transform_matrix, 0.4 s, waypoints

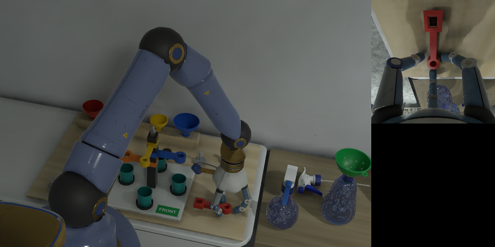R 418 -258 26, 0 0 -100, 87 -50 0, 39, tips 0 -28 147, 24 14 147, -24 14 147. Base. Camera -650 -339 1140, 77 15 -62, 23 -97 5
matrix: 0.500 0.866 -0.003 0.418 0.866 -0.500 -0.004 -0.258 -0.005 -0.001 -1.000 0.026; gripper: 0.039; thumb: 0.000 -0.028 0.147; index: 0.024 0.014 0.147; middle: -0.024 0.014 0.147
base: 0.000 0.000 0.000

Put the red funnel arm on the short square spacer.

matrix: 0.492 0.871 0.000 0.418 0.871 -0.492 -0.004 -0.258 -0.004 0.002 -1.000 0.027; gripper: 0.009; thumb: 0.000 -0.020 0.145; index: 0.016 0.009 0.145; middle: -0.017 0.009 0.145
